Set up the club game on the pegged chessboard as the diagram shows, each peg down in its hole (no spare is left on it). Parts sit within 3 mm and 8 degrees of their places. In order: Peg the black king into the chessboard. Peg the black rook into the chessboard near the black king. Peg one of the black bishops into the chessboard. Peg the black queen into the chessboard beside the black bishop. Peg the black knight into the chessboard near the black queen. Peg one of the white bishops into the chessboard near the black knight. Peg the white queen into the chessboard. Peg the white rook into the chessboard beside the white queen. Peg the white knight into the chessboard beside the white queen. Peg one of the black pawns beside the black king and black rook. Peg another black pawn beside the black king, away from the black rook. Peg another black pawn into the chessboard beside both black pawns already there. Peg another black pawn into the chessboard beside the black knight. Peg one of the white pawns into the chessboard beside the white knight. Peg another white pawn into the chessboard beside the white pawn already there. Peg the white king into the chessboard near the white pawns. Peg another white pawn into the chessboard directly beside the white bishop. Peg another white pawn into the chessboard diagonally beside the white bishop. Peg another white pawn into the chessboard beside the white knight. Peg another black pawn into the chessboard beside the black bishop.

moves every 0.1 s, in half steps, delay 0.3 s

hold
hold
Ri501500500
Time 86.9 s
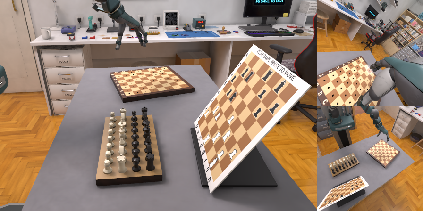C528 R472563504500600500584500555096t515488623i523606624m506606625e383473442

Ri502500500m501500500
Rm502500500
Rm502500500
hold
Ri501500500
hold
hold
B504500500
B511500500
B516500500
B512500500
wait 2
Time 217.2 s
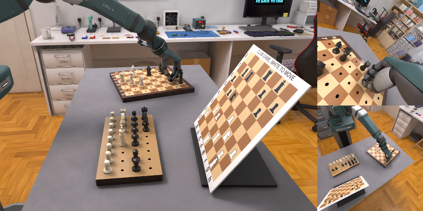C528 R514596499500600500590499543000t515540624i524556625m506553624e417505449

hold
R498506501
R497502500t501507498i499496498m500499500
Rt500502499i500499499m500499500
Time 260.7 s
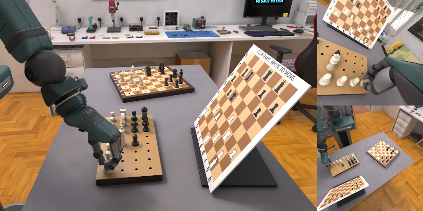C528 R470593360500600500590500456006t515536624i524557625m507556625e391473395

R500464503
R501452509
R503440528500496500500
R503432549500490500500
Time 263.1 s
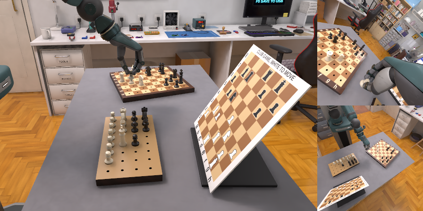C528 R477573457499600500596501528006t515536624i524558625m507556625e382466425

R502556558502490499500
R499556530
R498544511
R498532504500500500500
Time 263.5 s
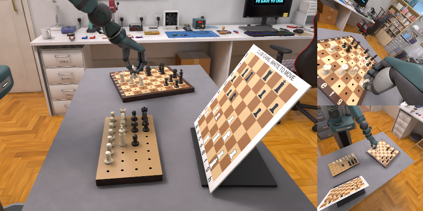C528 R478581477500600500592500540006t515536624i524558625m507556625e389471434

R498516501
hold
R500500500
hold
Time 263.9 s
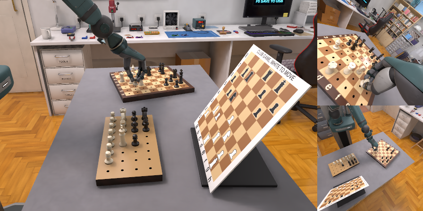C528 R478589479500600500591500541006t515536624i524558625m507556625e395475437

hold
R502502496
R504504495
R502506496
R499510498
R499512498
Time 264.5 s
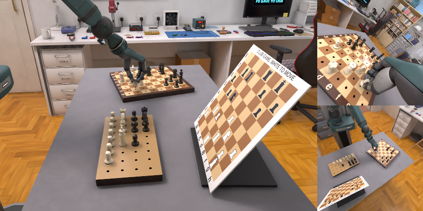C528 R478590479500600500591500541006t515536624i524558625m507556625e395476438

R500510500
R500506500t501503500m499498499
hold
hold
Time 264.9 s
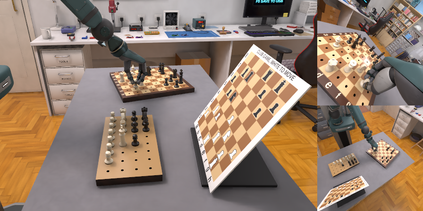C528 R478591478500600500591500541006t515536624i524558625m507556625e396477438

hold
R497506500t501505498i499497499m500498499
R496512501t502509497i499495498m500496498
R497514500t502510497
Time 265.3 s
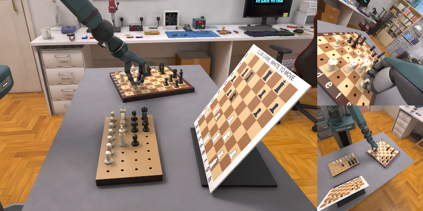C528 R478592479500600500591500541005t515536625i524557625m506555625e397477438

R497512500i499494498
hold
hold
R500506500
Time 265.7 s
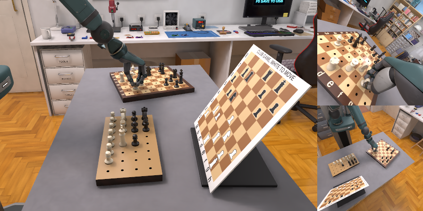C528 R478594479500600500591500541003t515537624i524557625m506554624e397477438

hold
Rt501511496
R500508500t502514495i498493497m500496498
R500510500i498492497
R500510500t502514495
Rm500497499
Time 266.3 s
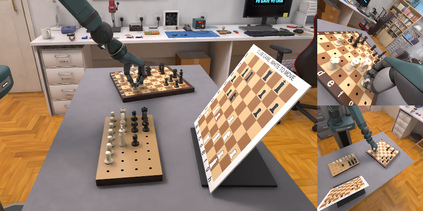C528 R477594478500600500591500541003t515537624i524557625m506553624e397477438

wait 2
R500506500
R500502500t501511496i499494498m500498499
Rt500504499i500498500m500499500
Rt500499500i500501500m500501500
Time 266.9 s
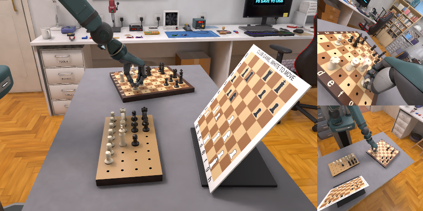C528 R477594478500600500591499541002t515538624i524556625m506553624e397478438

Rt500497500i500503500m500503500
Rt500496500i500504500m500504500
Rm500504500
hold
Ri500499500
